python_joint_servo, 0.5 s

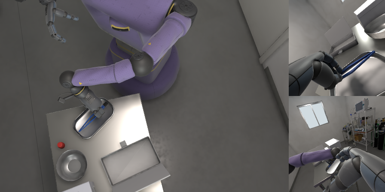R joints 87 38 -32 130 -100 84 -78, 426 -75 298, -10 82 -56, 100 6 -8, 83, tips 17 -11 104, 26 92 107, 7 92 107. L joints 114 1 -113 62 82 -113 135, 613 141 72, 1 17 -98, -12 -98 -17, 0, tips 17 -32 104, 26 -48 105, 7 -48 105. Torso joints 249. Camera 764 458 1302, -25 -14 -96, -52 85 1
right.servo_j([1.514, 0.660, -0.553, 2.276, -1.745, 1.474, -1.356])
right.gripper.move(0.083)
right.move_thumb(0.017, -0.011, 0.104)
right.move_index(0.026, 0.092, 0.107)
right.move_middle(0.007, 0.092, 0.107)
left.servo_j([1.996, 0.025, -1.975, 1.087, 1.431, -1.968, 2.363])
left.gripper.move(0.000)
left.move_thumb(0.017, -0.032, 0.104)
left.move_index(0.026, -0.048, 0.105)
left.move_middle(0.007, -0.048, 0.105)
torso.move(0.249)

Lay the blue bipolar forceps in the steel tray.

left.servo_j([1.934, 0.096, -1.916, 1.130, 1.448, -1.882, 2.440])
left.move_thumb(0.019, -0.047, 0.097)
left.move_index(0.026, -0.037, 0.099)
left.move_middle(0.007, -0.044, 0.103)
